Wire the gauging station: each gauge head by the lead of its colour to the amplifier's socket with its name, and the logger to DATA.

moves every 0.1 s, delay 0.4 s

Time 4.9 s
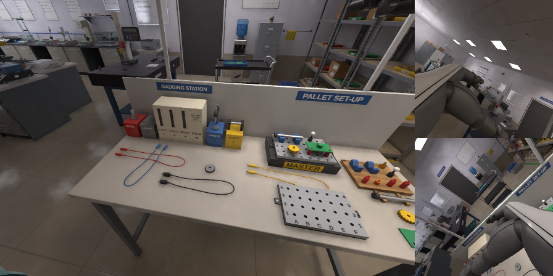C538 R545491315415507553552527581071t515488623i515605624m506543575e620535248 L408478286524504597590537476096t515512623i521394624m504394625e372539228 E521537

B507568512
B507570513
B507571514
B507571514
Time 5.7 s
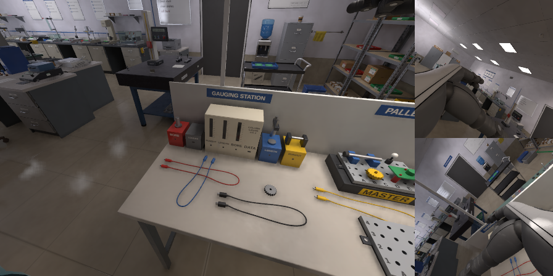C538 R545491315415507552552527581071t515488623i515605624m506543575e621535247 L408479286524504597590537476096t515512623i521394624m504394625e373539227 E521537

B506563512
B506560511
B506556510
B505551510
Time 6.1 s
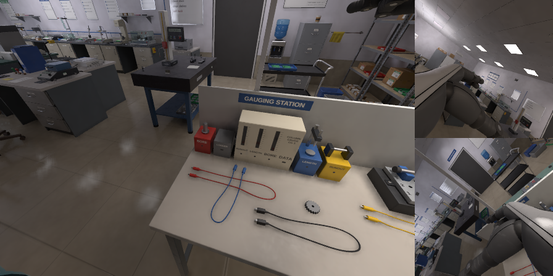C538 R545491315415507553552527581071t515488623i515605624m506543575e621535247 L408479286524504597590537476096t515512623i521394624m504394625e373539227 E521537

B504545509
B504539507
B504533506
B503527505
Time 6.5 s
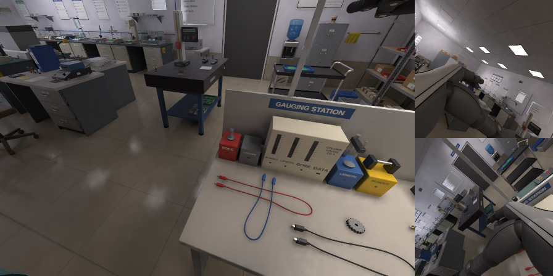C538 R545491315415507553552527581071t515488623i515605624m506543575e620535248 L408479286524504597590537476096t515512623i521394624m504394625e372539227 E521537

B502520504
B501513502
hold
hold
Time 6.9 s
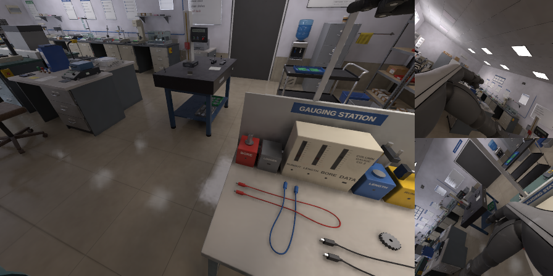C538 R545491315415507553552527581071t515488623i515605624m506543575e619535249 L408479286524504597590537476096t515512623i521394624m504394625e371539228 E521537

hold
hold
hold
hold
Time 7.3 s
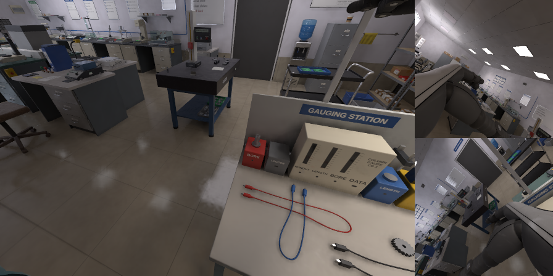C538 R545491315415507553552527581071t515488623i515605624m506543575e618535250 L408479286524504597590537476096t515512623i521394624m504394625e370539228 E521537

hold
hold
E486502
E459507
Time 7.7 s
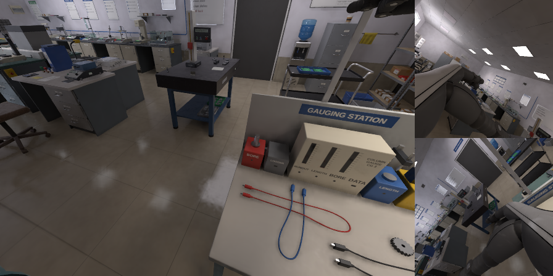C538 R545491315415507553552527581071t515488623i515605624m506543575e617535250 L408479286524504597590537476096t515512623i521394624m504394625e370539228 E521537

E425513
E396519
E380521
E382521
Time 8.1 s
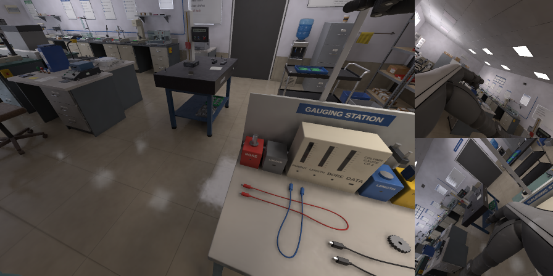C538 R543491316414507550550527582071t515488623i515605624m506543575e617535253 L407478283521504598590537479096t515512623i521394624m504394625e370539225 E519538

E401517
E435511
hold
hold
